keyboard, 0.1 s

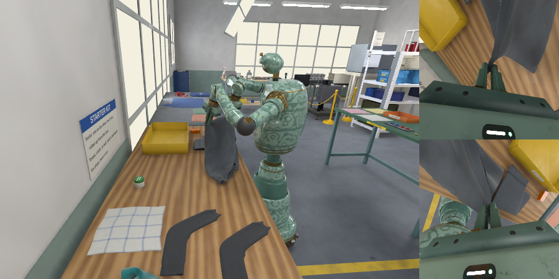R 137 392 1473, -25 95 20, -71 -33 62, 7. L -1 396 1316, -24 95 21, 71 32 -63, 9. Base. Camera 1518, 1 36 93, 100 -2 0

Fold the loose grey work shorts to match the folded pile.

L> x4
